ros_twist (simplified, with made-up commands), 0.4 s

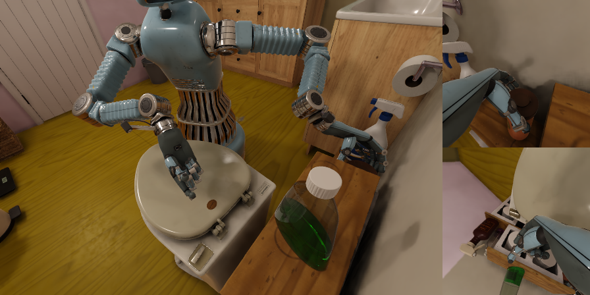R 674 212 160, 67 69 27, 19 20 -96, 16, tips 17 61 127, 16 117 128, 6 70 81, -9 63 71, -21 61 63. L 443 658 74, 62 10 -78, 28 -95 10, 107, tips 17 -27 126, 25 -151 128, 7 -150 128, -11 -151 122, -27 -151 107. Camera 927 392 550, -70 -24 -68, -26 96 -7

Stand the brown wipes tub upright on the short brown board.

right_twist: {linear: {x: 0.000, y: -0.001, z: 0.000}, angular: {x: 0.00, y: 0.00, z: 0.00}}
right_gripper: {position: 0.015}
right_thumb: {thumb_x: 0.000, thumb_y: 0.000, thumb_z: 0.000}
right_index: {index_x: 0.000, index_y: 0.000, index_z: 0.000}
right_middle: {middle_x: 0.000, middle_y: 0.000, middle_z: 0.000}
right_ring: {ring_x: 0.000, ring_y: 0.000, ring_z: 0.000}
right_little: {little_x: 0.000, little_y: 0.000, little_z: 0.000}
left_twist: {linear: {x: 0.033, y: 0.000, z: -0.044}, angular: {x: 0.00, y: 0.00, z: 0.00}}
left_gripper: {position: 0.107}
left_thumb: {thumb_x: 0.000, thumb_y: 0.000, thumb_z: 0.000}
left_index: {index_x: 0.000, index_y: 0.000, index_z: 0.000}
left_middle: {middle_x: 0.000, middle_y: 0.000, middle_z: 0.000}
left_ring: {ring_x: 0.000, ring_y: 0.000, ring_z: 0.000}
left_little: {little_x: 0.000, little_y: 0.000, little_z: 0.000}
